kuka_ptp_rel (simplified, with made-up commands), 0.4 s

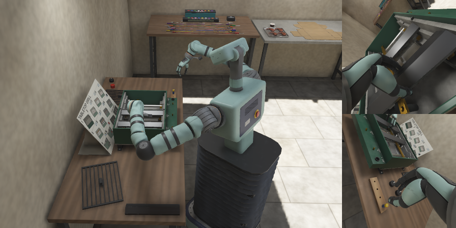R joints 71 60 -42 71 132 -93 -20, 596 -262 212, 0 0 -100, 34 94 0, 27, tips 12 20 104, 17 59 105, 3 59 105. L joints 38 68 -23 112 101 -76 11, 490 260 135, 1 3 -100, -65 76 1, 51, tips 12 -7 105, 18 -71 105, 3 -72 105. Torso joints 221. Base. Camera -500 1150 1176, 52 -61 -59, -76 -65 1

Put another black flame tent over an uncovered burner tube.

R: PTP_REL {A1 0.05, A2 -0.07, A3 -0.03, A4 -0.10, A5 -0.01, A6 -0.03, A7 -0.01}
R: GRIP(26.9)
L: PTP_REL {A1 -0.75, A2 -0.73, A3 -0.34, A4 -0.35, A5 -1.20, A6 0.76, A7 -0.68}
L: GRIP(46.4)
L: SET_thumb({thumb_x 0.6, thumb_y 14.1, thumb_z 1.0})
L: SET_index({index_x 0.2, index_y -8.7, index_z 1.6})
L: SET_middle({middle_x 0.0, middle_y -5.0, middle_z 0.9})
